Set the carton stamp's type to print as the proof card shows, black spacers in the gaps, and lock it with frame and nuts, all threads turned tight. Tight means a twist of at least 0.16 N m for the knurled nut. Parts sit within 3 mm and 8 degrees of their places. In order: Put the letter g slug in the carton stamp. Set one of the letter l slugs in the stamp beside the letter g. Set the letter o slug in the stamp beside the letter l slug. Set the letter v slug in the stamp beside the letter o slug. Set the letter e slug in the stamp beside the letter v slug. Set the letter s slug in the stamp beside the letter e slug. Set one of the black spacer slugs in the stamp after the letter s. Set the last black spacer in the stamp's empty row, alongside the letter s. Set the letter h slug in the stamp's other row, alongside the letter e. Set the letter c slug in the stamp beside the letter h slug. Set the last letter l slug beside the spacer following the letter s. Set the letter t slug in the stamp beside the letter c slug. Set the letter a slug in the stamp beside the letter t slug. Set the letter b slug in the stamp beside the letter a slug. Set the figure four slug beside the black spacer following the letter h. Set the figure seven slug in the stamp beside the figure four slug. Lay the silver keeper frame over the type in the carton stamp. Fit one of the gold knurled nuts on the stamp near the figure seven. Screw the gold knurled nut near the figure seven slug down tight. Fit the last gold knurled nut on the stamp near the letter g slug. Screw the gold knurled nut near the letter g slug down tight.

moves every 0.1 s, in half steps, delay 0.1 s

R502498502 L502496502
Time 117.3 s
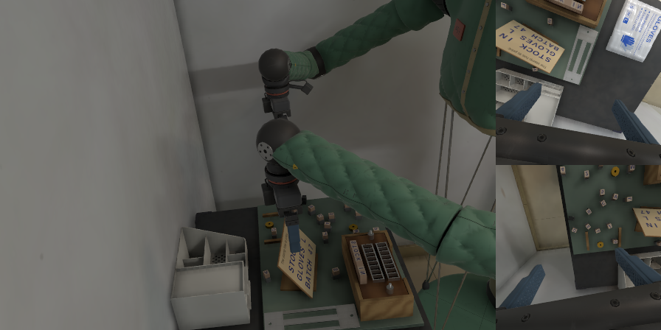C531 R501673574500600500512500401110e540660687 L499669457500600500512500401110e598637383

B500500506
B500500520
B500500532
B500500534
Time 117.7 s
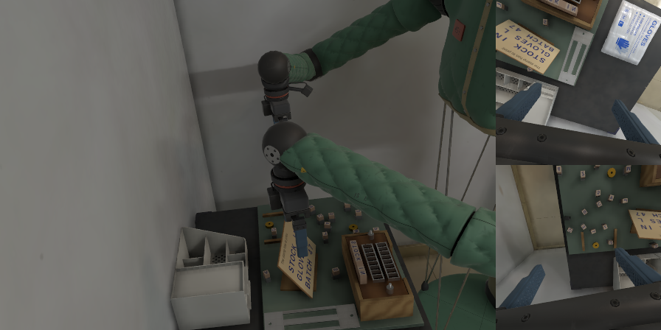C531 R500674568500600500516500401110e536660683 L503669451500600500516500401110e603637381

B500500525
hold
hold
hold
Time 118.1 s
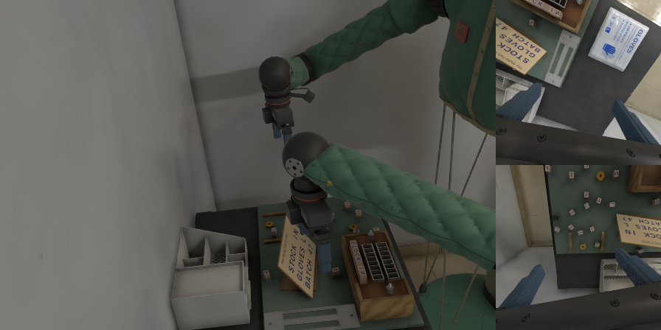C531 R500673559500600500522500402110e528660675 L510669442500600500522500402110e616637378

hold
hold
hold
hold
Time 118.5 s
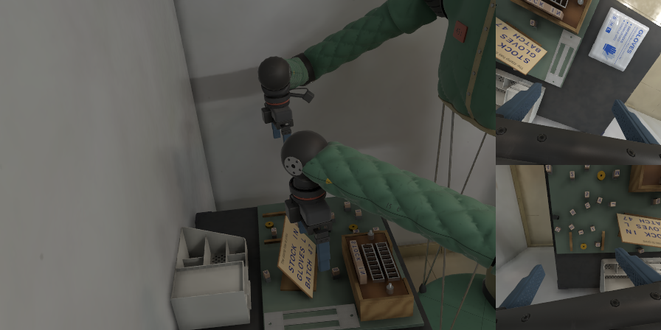C531 R500673559500600500522500402110e528660674 L510669442500600500522500402110e616637378

hold
hold
R496486502e484476498
R488468498e468446503
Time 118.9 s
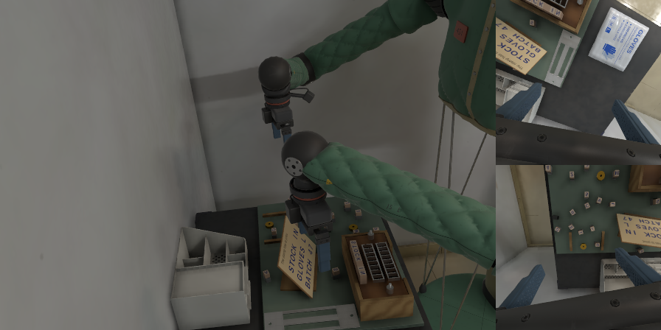C531 R500673559500600500522500402110e528660674 L510669442500600500522500402110e616637378

R476442497e452410503
R464420493e444388502
R456404491e450406485
R452394491
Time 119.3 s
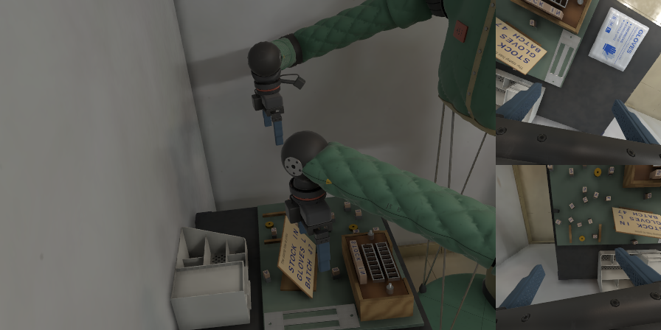C531 R492657557500600500522500402110e516638675 L510669442500600500522500402110e616637378

R454394491
R454396491
R452394491
R452392491
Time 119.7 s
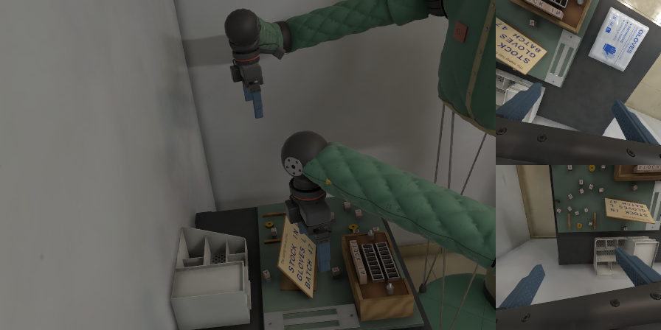C531 R482637555500600500522500402110e511629670 L510669442500600500522500402110e616637378

R458402491e471416477
R462412491e476384493
R472436497e486400500
R486462500e494436500
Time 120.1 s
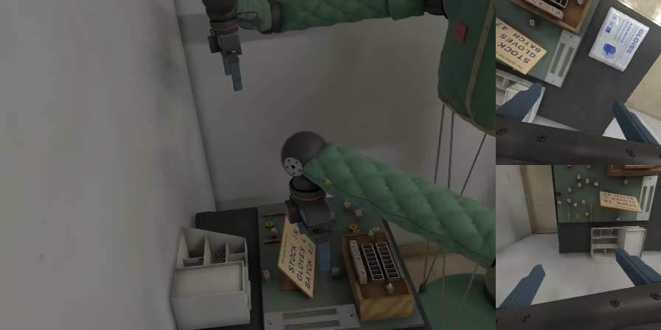C531 R472616552500600500522500402110e504604666 L510669442500600500522500402110e616637378

R494480502e496468496
hold
hold
hold
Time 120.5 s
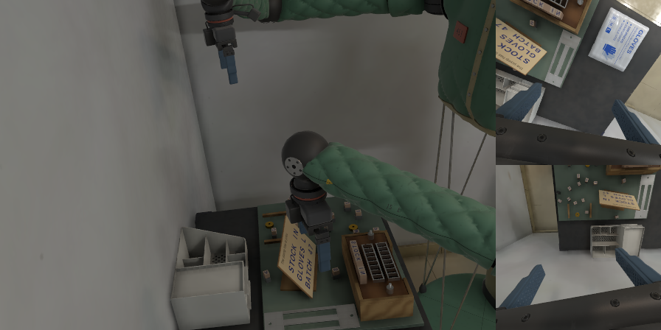C531 R471613552500600500522500402110e504599667 L510669442500600500522500402110e616637378

hold
hold
R504496504
R504494506
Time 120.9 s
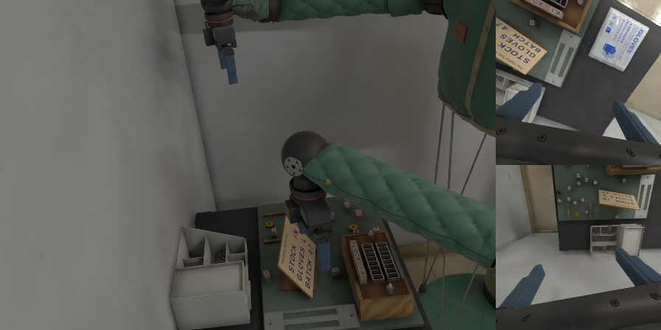C531 R471613552500600500522500402110e504599667 L510669442500600500522500402110e616637378

hold
hold
hold
L498502516
L495508532500504500486
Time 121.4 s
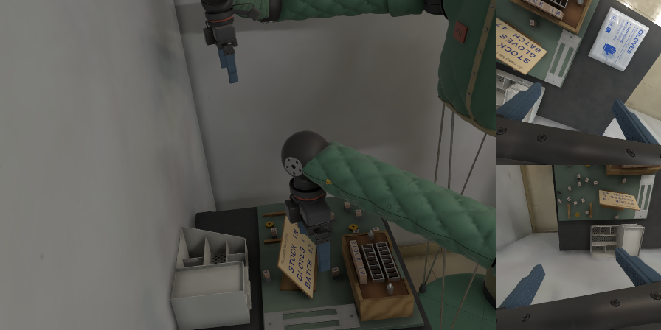C531 R471613552500600500522500402110e504599667 L510669442500600500522500402110e616637378

L490520560500512498500
L484528584500524498471
R502498504 L481534601500540496500
L479536607500554494483e413520551
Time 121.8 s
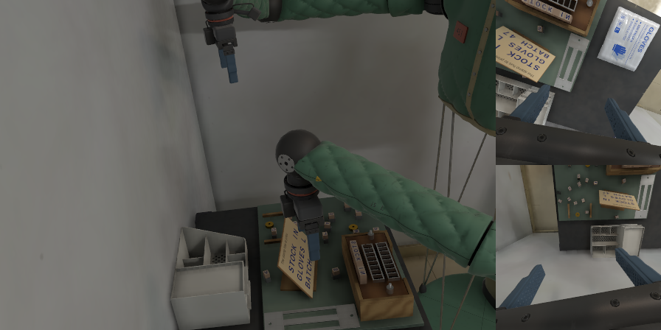C531 R471613552500600500522500402110e504599667 L507674454501600500512500401080e608642383

L479540611500560492500e408512555
L479538607498560494484e410506557
L479538609498560494500e408506563
L479536609498562494484e408504569
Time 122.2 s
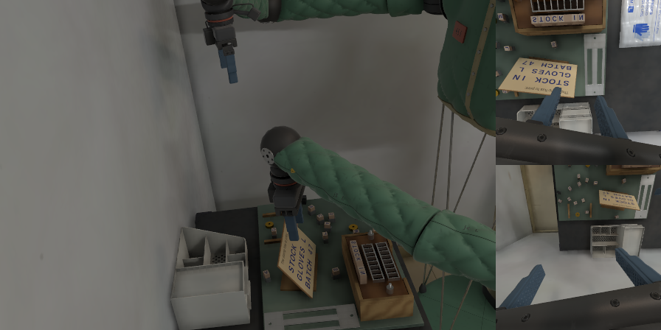C531 R471613552500600500522500402110e504599667 L501684480507600497464500407047e586645396

L479538609496562494500e404486567
L477538607496560496492e406482571
L477538607496560496500
L477538605494560496500
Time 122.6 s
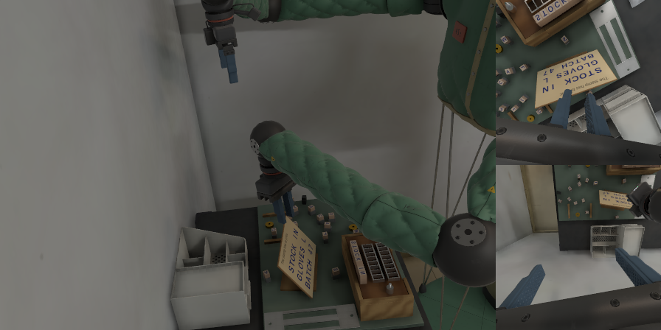C531 R471613552500600500522500402110e504599667 L497692501509599491429500430022e571643407

L477540605494560496500
L477542605494562498500
L477552599494562498500
L479564587494556500500
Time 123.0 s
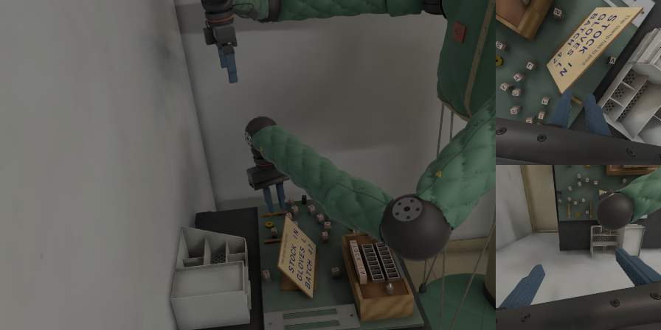C531 R471613553500600500522500402110e504599667 L491703527505598482403500475022e552645431

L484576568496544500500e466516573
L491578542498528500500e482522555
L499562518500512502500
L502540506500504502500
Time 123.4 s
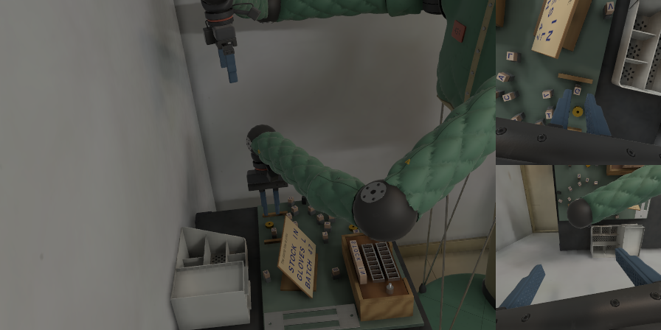C531 R471613553500600500522500402110e504599667 L487720541500597478400501504022e547649443

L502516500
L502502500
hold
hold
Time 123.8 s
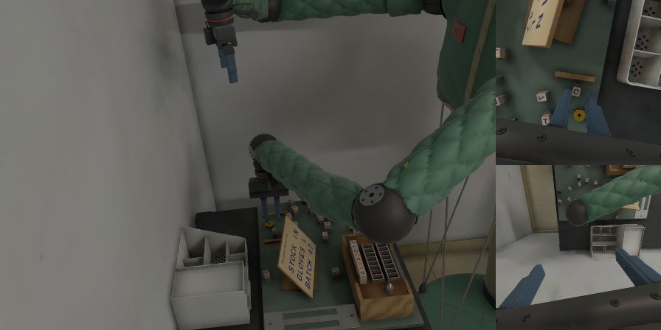C531 R471613553500600500522500402110e504599667 L487724541499597478400500505022e548650444

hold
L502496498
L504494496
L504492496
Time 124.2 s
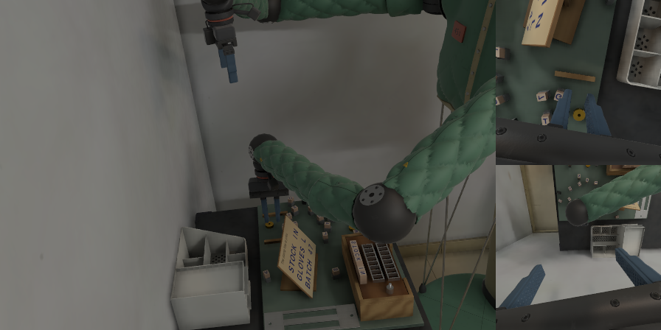C531 R471613553500600500522500402110e504599667 L487724541499597478400500504022e548650444

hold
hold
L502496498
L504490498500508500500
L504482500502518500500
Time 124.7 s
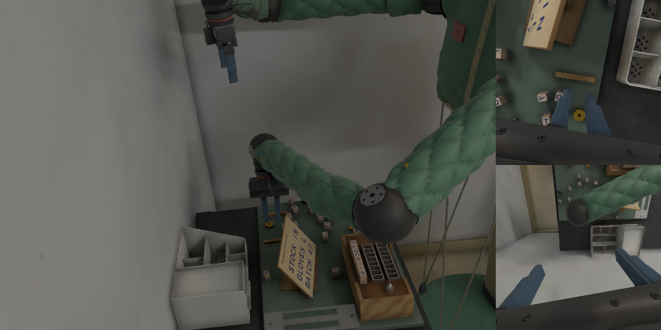C531 R471613553500600500522500402110e504599667 L487724540499597478400500504022e548650443

L506482500502540500500
L510486500500562500500
L514490504500576500500
L516490506500584500503e491460480
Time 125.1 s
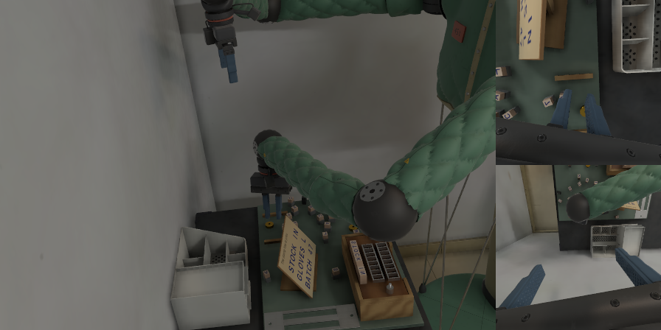C531 R471613553500600500522500402110e504599667 L489721541491598480409500541022e547644439

L518494505500586500500e493458478
L518496505500588500500
L518500507502588500500
L518502507502588500500
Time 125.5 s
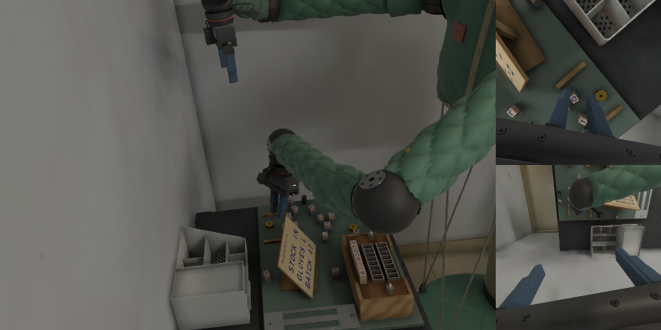C531 R471613553500600500522500402110e504599667 L491720542482598488446500584025e546636434

L516506506500582500500
L514508506500570500500
L510514504500546498500
L506514500500522498500
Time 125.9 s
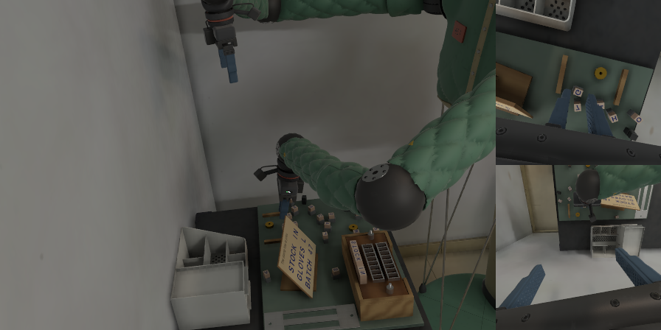C531 R471613553500600500522500402110e504599667 L495722544478598502508500600025e547630430

L504510500500510500500
hold
hold
hold
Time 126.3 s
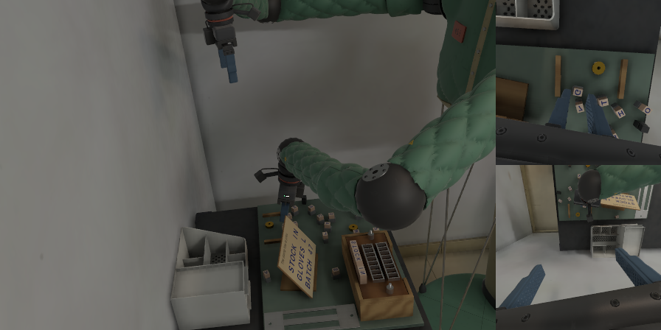C531 R471613553500600500522500402110e504599667 L495724544479598503515500599025e547631429

L502504498500498500500
L502516500502496500500
L502528500
L502536500500498502500
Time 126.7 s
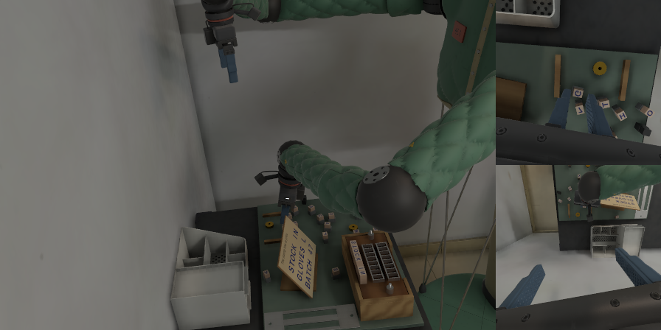C531 R471613553500600500522500402110e504599667 L495727544479598503513500599025e547632430

L502532500
L504520500500500500485
L502506498
hold
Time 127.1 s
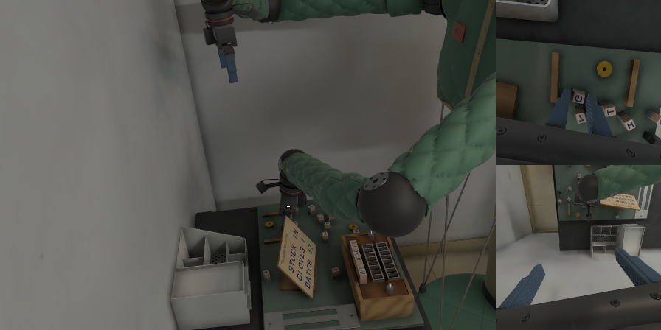C531 R471613553500600500522500402110e504599667 L495733544479598503513500599025e548636431

hold
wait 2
L502496500
L502482500
L506464498500496500500
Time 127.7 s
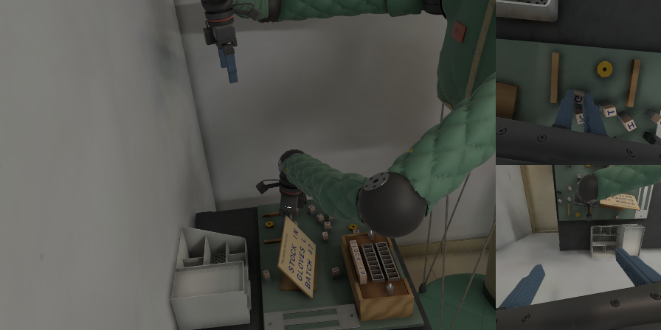C531 R471613553500600500522500402110e504599667 L495732544479598503513500599015e548636431

L518438485500480500500
L531420471500460500500e509476472
L555424450500436500500e523484457
L576440434500418500500
